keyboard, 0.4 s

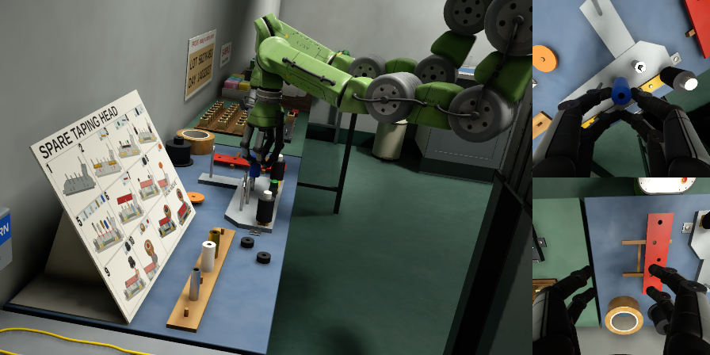R 27 396 1540, 1 100 0, -12 0 -99, 77, tips 18 -46 147, 18 47 147, -18 46 147, -18 -46 147. L 43 426 1240, 1 100 1, 70 -1 72, 20, tips 19 17 146, 18 -18 146, -18 -6 146, -18 5 146. Base. Camera 525, 5 35 93, 99 -13 0

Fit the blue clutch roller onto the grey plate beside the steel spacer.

R> x1 L> f37 x15
